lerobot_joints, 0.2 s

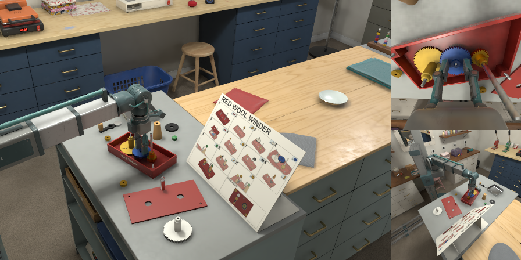R joints 64 93 116 116 0 -93 -1, 355 -620 49, 0 0 -100, -89 -45 0, 32. Torso joints 635. Base. Camera -911 -515 986, 80 -20 -56, -22 -98 4
{"j1.pos": 63.9, "j2.pos": 92.6, "j3.pos": 115.8, "j4.pos": 115.8, "j5.pos": 0.1, "j6.pos": -92.5, "j7.pos": -0.8, "grip.pos": 34, "t1.pos": 634.6, "forward.pos": 0.0, "left.pos": 0.0, "turn_left.pos": 0.0}

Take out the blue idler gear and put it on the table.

{"j1.pos": 63.9, "j2.pos": 92.7, "j3.pos": 115.7, "j4.pos": 115.7, "j5.pos": 0.1, "j6.pos": -92.6, "j7.pos": -0.8, "grip.pos": 10, "t1.pos": 634.7, "forward.pos": 0.0, "left.pos": 0.0, "turn_left.pos": 0.0}
